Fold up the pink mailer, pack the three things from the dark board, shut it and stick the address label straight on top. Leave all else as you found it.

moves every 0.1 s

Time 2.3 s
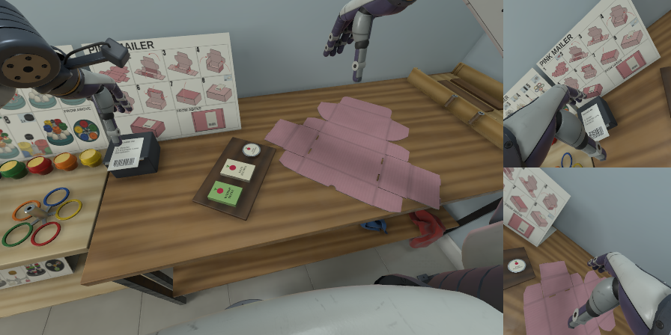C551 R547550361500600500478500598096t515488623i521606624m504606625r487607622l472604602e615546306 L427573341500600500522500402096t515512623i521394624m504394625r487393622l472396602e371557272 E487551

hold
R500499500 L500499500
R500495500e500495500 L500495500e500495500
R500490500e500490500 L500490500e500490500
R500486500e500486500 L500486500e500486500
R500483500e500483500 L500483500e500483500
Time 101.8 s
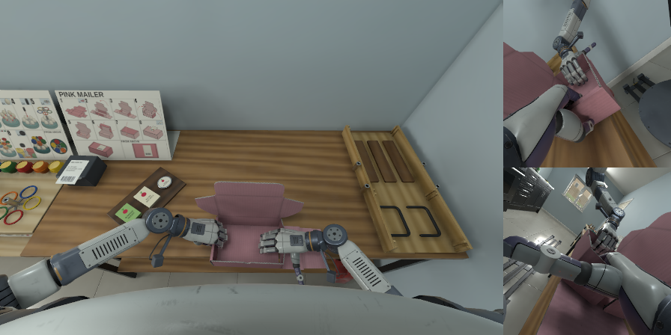C554 R516688295451587503413451502069t622501531i521585625m505584626r488585622l471592608e589629227 L468681299520598499402520504004t515460622i522442624m504440623r488437621l472438609e380609252 E500554

Rm500495500 Lr500502500
Rm499494499 Ll500503499
hold
Rm498494498 Lr500502500
Rm499494499
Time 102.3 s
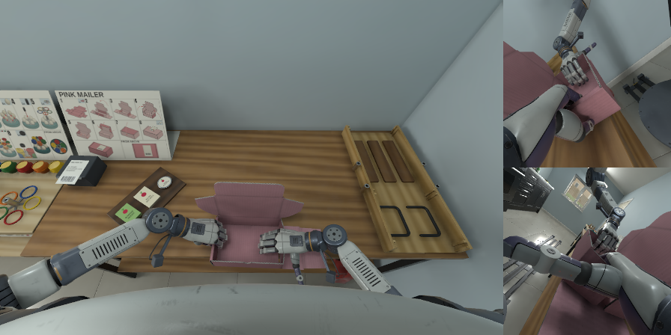C554 R516689294452587503413452502069t622501531i520585625m504584625r488585622l471592608e589629227 L468681299520598499402520504004t515461622i522442624m504441623r488439621l472439609e380609252 E500554

Li499511496
Ri501499500m500494501 Lr500502500
Rm501494502 L501500501500500500500
Ri502499500m502494502
Ri501499500m502494502 Lm500504499r501503499
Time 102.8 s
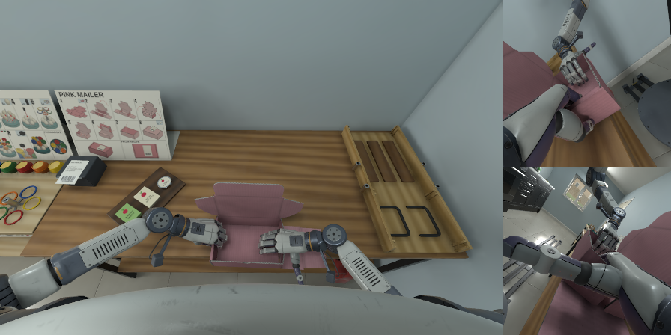C554 R516689294452588503412452502069t622501531i522584625m504585625r488585622l471592608e589629227 L467681299520598499402520505004t515460622i521442624m504440623r487440621l472439609e380609252 E500554

Rm502494502 L501499501
Ri499500500
L500500501500500500500
Rm500493499
Rm499493498 Lm500504498
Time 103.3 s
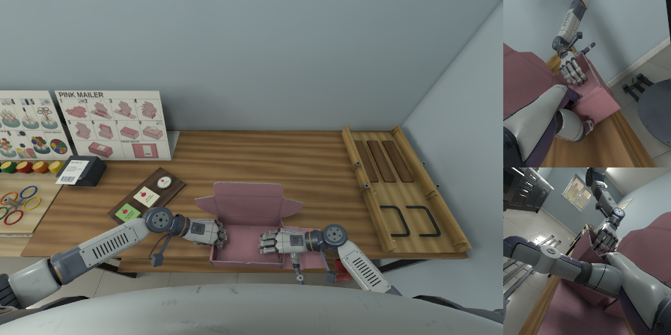C554 R516688295451587503413451503069t622501531i521584625m505585626r488585622l471592608e589629227 L467681299519598499402519505004t516460622i521442625m504441624r488440621l472439609e380609252 E500554

Rm498493498 Lr500503499
Rm498492498 Lt502486494i499507497m500503498r500502499l501502500
Ri500501500 Lt500497499i500502500m500501500r500501500l500501500
Lt500502500i500499500m500499500r500498500l500499500
Ri499501500m501493500 Lt500503500i500497500m500496500r500496500l500498500
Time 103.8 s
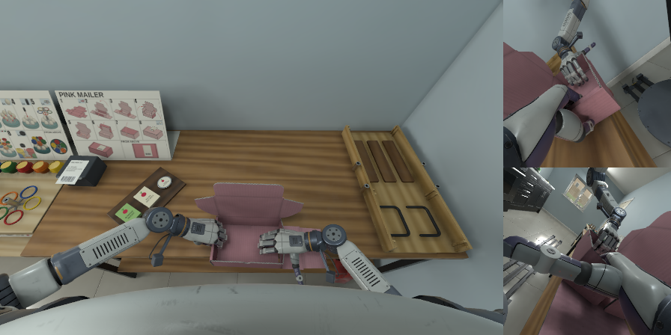C554 R515689294452588502412452502069t622501531i521584625m503584624r488585622l471592608e589629227 L467681299520598499402520505007t515462622i521440625m504440624r488440621l472438610e380609252 E500554

Rm502493502 Lt500507500i500493500m500493500r500493500l500494500
Rm502494502 Lt500511502i500491500m500491501r500493500l500493500
Rm502494502 L500501500t500510502i500494500m500495501l500492500
Ri501499500m502494502 Ll500496500
hold
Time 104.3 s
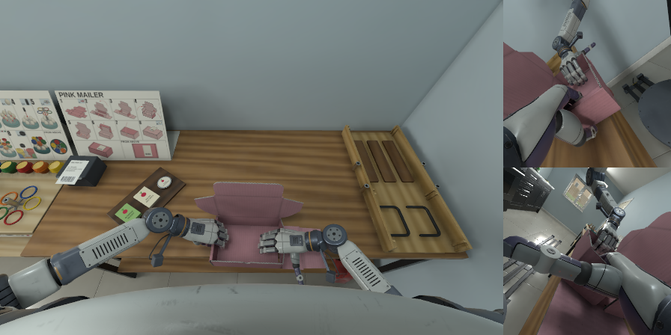C554 R516688295452587503413452503069t622501531i520585625m505585626r488585622l471592608e589629227 L467681299520598499402520505027t515474624i521431625m504431625r488431621l472429610e380609252 E500554

Rm501493500
Rm499492499 Lt500501500
Rm499492498
Rm498492498 L501494501500500501500
L503476500501499507500
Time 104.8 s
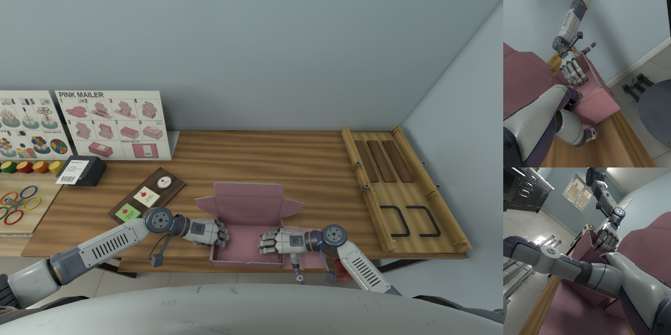C554 R516689294452587503413452503068t622501531i521584625m504584625r488585622l471592608e589629227 L467680299519598499402519505028t515475624i521431625m504431625r488431621l472429610e380609252 E500554

Rm499492499 L505461500501499512500
L506461501500500511500
Rm501492500 L506471501499500504500
Ri499501500m502493501 L508482501499500494500
Rm502494502 L509489501499500486500
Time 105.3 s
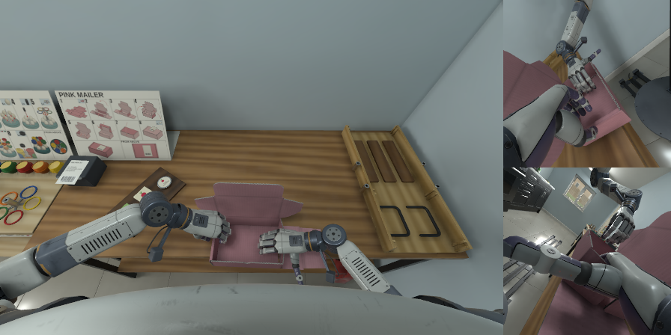C554 R515689294452588502412452502069t622501531i521584625m504584625r488585622l471592608e589629227 L470663299510600499401510504028t515475624i521431625m504431625r488431621l472429610e377604256 E500554

Rm502494502 L510493502499500482500
Rm502494502 L509494502500500482500
Ri501499500m501494501 L506497502500500482500
L503499502499500482500
Rm499492499 L500501502499500482500
